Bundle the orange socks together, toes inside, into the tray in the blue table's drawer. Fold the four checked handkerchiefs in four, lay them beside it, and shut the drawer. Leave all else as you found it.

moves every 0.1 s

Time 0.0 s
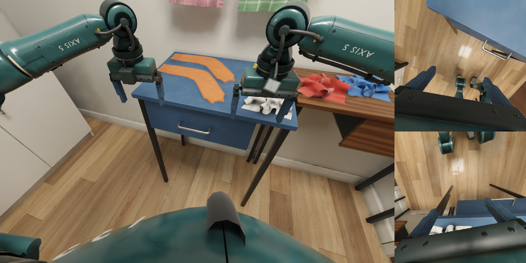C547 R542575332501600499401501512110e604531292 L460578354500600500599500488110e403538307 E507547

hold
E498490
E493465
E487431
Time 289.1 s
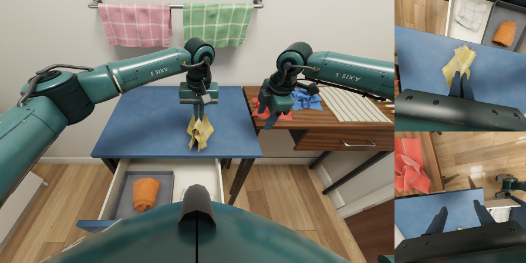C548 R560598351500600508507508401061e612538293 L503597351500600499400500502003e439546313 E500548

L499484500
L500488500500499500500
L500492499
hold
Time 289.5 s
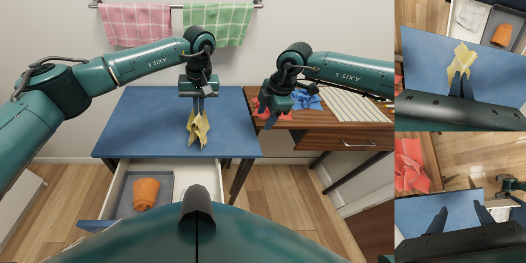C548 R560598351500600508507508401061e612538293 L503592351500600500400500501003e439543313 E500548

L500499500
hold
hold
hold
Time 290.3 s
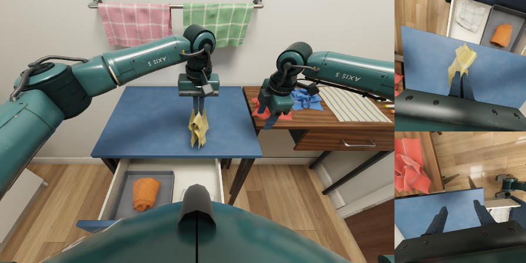C548 R560598351500600508507508401061e612538293 L503591351500600500400500501003e439543313 E500548

hold
hold
hold
L500500500500499500500
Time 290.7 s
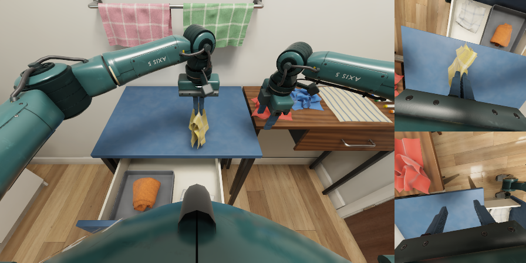C548 R560598351500600508507508401061e612538293 L503591351500600499400500501003e439543313 E500548

hold
hold
hold
hold
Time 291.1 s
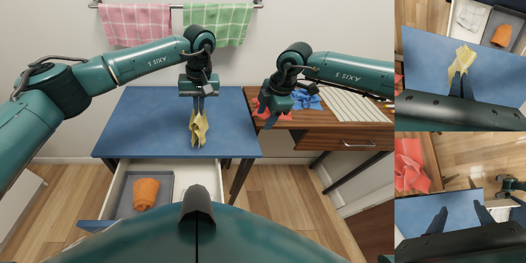C548 R560598351500600508507508401061e612538293 L503591351500600500400500500003e439543313 E500548

hold
hold
hold
L501500496
L502499492
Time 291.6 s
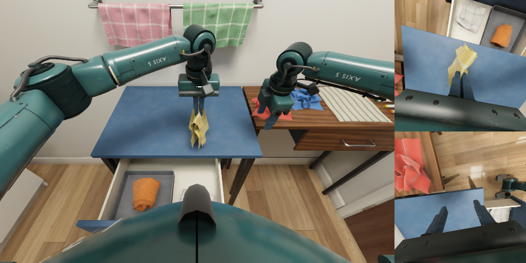C548 R560598351500600508507508401061e612538293 L503591351500600500400500500003e439543313 E500548

L504499487500500499500
L506499482500500498500
L509499477500500498500
L511499474500500498500
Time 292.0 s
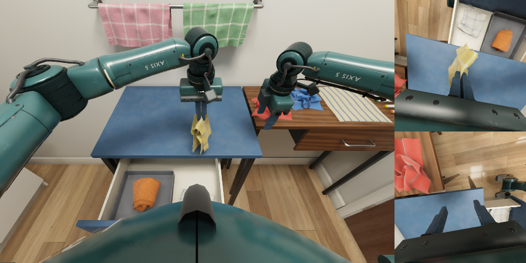C548 R560598351500600508507508401061e612538293 L506591344502600500400502500003e437544313 E500548

L513499473500500497500
L513499474500499497500
L513500475500499498500
L514501476500500498500
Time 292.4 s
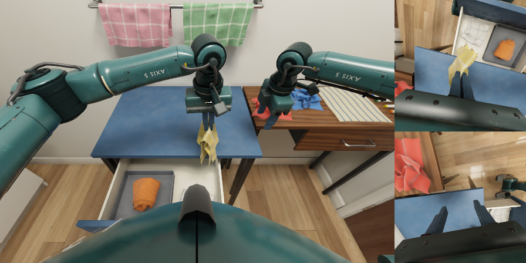C548 R560598351500600508507508401061e612538293 L511591333506600500400506499003e436545313 E500548

L515503476500500497500
L517504475499500497500
L519507475499500497500
L520509476500501497500
